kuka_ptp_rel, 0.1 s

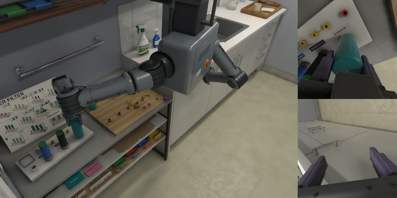R joints -55 -3 29 118 34 -48 -47, 19 -592 66, -4 -71 -70, -2 70 -71, 94. L joints 77 57 -97 90 -73 -7 74, 477 381 144, 0 1 -100, -76 -65 -1, 58. Torso joints 507. Base. Camera -387 925 1118, 41 -64 -65, -84 -54 0

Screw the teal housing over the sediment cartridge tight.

L: PTP_REL {A1 0.61, A2 -0.24, A3 -0.86, A4 -0.37, A5 0.16, A6 0.76, A7 -11.99}
L: GRIP(55.5)
